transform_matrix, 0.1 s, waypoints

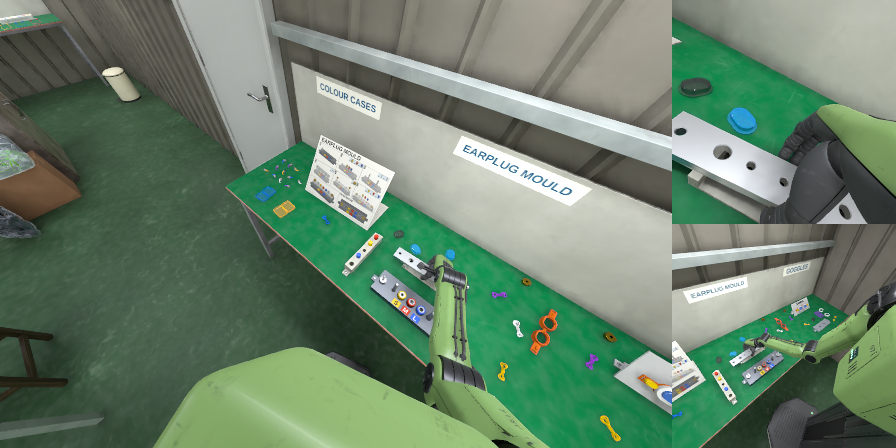R 582 -158 31, 6 19 -98, 96 -29 0, 55, tips 15 11 124, 21 81 125, 4 82 125, -12 83 122. Base. Camera 117 28 832, 54 23 -81, 39 -92 0
matrix: 0.280 0.958 0.061 0.582 0.938 -0.287 0.194 -0.158 0.203 0.003 -0.979 0.031; gripper: 0.055; thumb: 0.015 0.011 0.124; index: 0.021 0.081 0.125; middle: 0.004 0.082 0.125; ring: -0.012 0.083 0.122
base: 0.000 0.000 0.000

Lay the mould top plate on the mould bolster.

matrix: 0.272 0.961 0.056 0.581 0.943 -0.278 0.185 -0.158 0.193 0.003 -0.981 0.029; gripper: 0.048; thumb: 0.015 0.015 0.124; index: 0.021 0.076 0.125; middle: 0.004 0.077 0.125; ring: -0.012 0.078 0.122
